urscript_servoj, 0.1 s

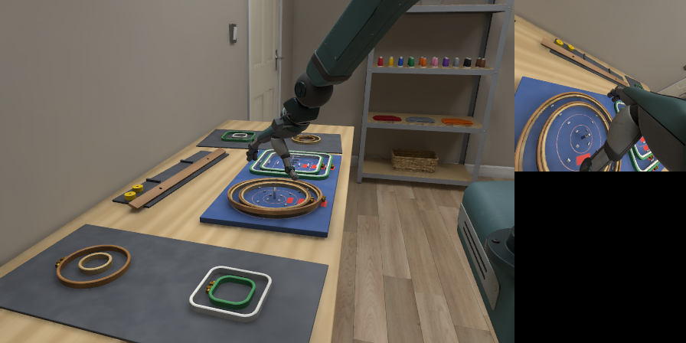R joints -53 49 88 6 0, 451 538 88, 0 0 -100, 61 80 0, 96, tips 15 -36 107, 21 130 107, 4 130 108. Torso joints 649. Base. Camera -386 319 400, 90 27 -34, 29 -96 0
servoj([-0.9189, 0.8512, 1.5343, 0.1061, -0.0010])
rq_move(0)
set_thumb([0.015, -0.036, 0.107])
set_index([0.021, 0.130, 0.107])
set_middle([0.004, 0.130, 0.108])
set_torso([0.649])
set_base([0.000, 0.000, 0.0000])

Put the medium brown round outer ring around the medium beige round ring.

servoj([-0.9643, 0.8832, 1.5233, 0.0851, 0.0003])
set_thumb([0.015, -0.037, 0.106])
set_base([0.000, 0.000, -0.0003])
